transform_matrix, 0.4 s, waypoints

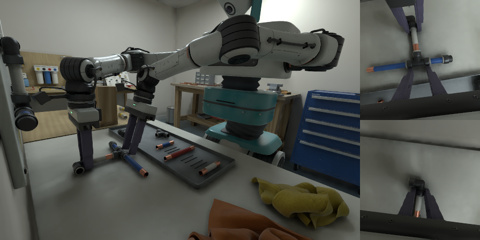R 598 -157 17, 1 0 -100, -3 -100 0, 25. L 463 -157 21, 30 -1 -95, -2 -100 1, 38. Base. Camera 715 339 282, -68 -68 -27, -72 69 5
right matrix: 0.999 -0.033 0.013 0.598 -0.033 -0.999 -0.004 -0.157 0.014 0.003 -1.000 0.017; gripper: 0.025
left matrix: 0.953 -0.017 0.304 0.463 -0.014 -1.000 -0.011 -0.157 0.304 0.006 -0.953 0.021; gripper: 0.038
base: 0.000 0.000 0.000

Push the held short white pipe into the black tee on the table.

right matrix: 0.999 -0.034 0.008 0.583 -0.033 -0.999 -0.003 -0.157 0.008 0.003 -1.000 0.014; gripper: 0.000
left matrix: 0.951 -0.015 0.309 0.465 -0.013 -1.000 -0.010 -0.156 0.309 0.005 -0.951 0.022
